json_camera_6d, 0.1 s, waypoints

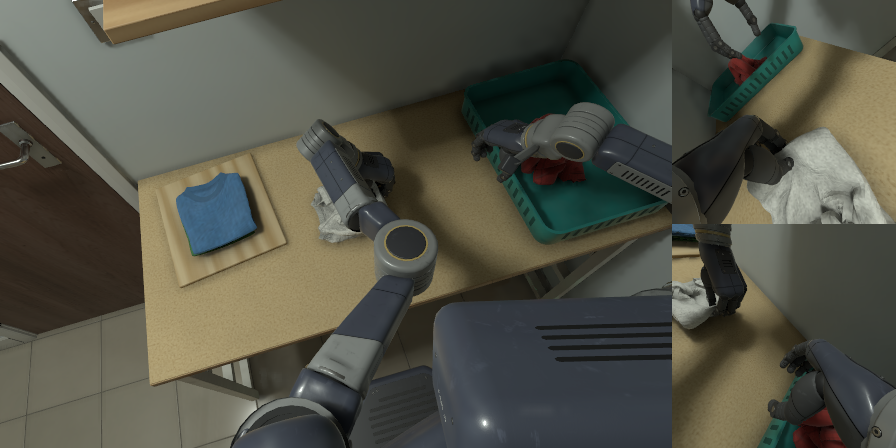R 320 -121 850, 9 46 88, -50 -75 44, 51, tips 15 14 124, 21 80 125, 4 80 125, -13 81 121, -28 82 110. L 94 -69 964, 6 46 88, -98 20 -4, 2, tips 16 -41 123, 20 -58 126, 3 -57 126, -12 -50 122, -28 -52 109. Base. Camera 1687, -9 -46 -88
{"right": {"position": [0.320, -0.121, 0.850], "rotation": [-0.864, 0.476, -0.163, -0.495, -0.749, 0.440], "gripper": 0.051, "thumb": [0.015, 0.014, 0.124], "index": [0.021, 0.080, 0.125], "middle": [0.004, 0.080, 0.125], "ring": [-0.013, 0.081, 0.121], "little": [-0.028, 0.082, 0.110]}, "left": {"position": [0.094, -0.069, 0.964], "rotation": [0.194, 0.864, -0.464, -0.979, 0.198, -0.041], "gripper": 0.002, "thumb": [0.016, -0.041, 0.123], "index": [0.020, -0.058, 0.126], "middle": [0.003, -0.057, 0.126], "ring": [-0.012, -0.050, 0.122], "little": [-0.028, -0.052, 0.109]}, "base": [0.000, 0.000, 0.000]}

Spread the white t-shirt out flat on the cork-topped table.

{"right": {"position": [0.320, -0.121, 0.850], "rotation": [-0.863, 0.478, -0.164, -0.498, -0.750, 0.435], "gripper": 0.051, "thumb": [0.015, 0.013, 0.124], "index": [0.021, 0.080, 0.125], "middle": [0.004, 0.079, 0.125], "ring": [-0.013, 0.081, 0.121], "little": [-0.028, 0.082, 0.110]}, "left": {"position": [0.078, -0.083, 0.929], "rotation": [0.193, 0.863, -0.467, -0.979, 0.198, -0.038], "gripper": 0.000, "thumb": [0.018, -0.059, 0.116], "index": [0.020, -0.044, 0.121], "middle": [0.004, -0.048, 0.122], "ring": [-0.012, -0.050, 0.121], "little": [-0.028, -0.051, 0.109]}, "base": [0.000, 0.000, 0.000]}
